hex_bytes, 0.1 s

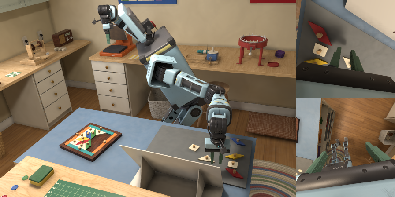R -326 524 1872, 0 100 0, -11 0 99, 110. L 256 902 973, -1 100 0, -99 -1 15, 26. Base. Camera 971, -4 48 88, 100 8 0

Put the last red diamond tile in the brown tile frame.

8008008008008008000008366EE80B800800800C27800800800
